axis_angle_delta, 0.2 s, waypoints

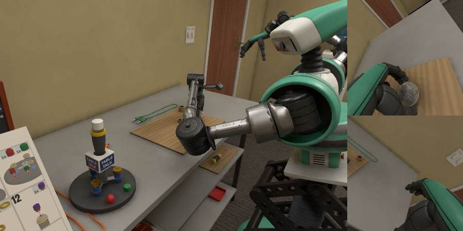R 396 -376 300, 0 0 -100, 100 0 0, 96, tips 15 -12 123, 21 106 124, 4 106 125, -13 107 122, -28 104 102. L 516 -63 47, -1 -1 -100, -39 92 0, 57, tips 15 -10 125, 23 -82 126, 7 -81 125, -10 -40 66, -22 -39 60. Base. Camera 21 890 496, 51 -76 -40, -82 -57 4

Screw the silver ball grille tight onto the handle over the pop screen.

right position: 0.0 0.0 0.0
left position: 0.0 0.0 -0.5; rotation: 0.31 -0.90 0.31 0.1; gripper: 4.9; thumb: 0.0 -0.4 0.0; index: 0.0 0.5 0.0; middle: 0.0 0.5 0.0; ring: 0.0 0.0 0.0; little: 0.0 0.0 0.0
base: 0.0 0.0 0.0
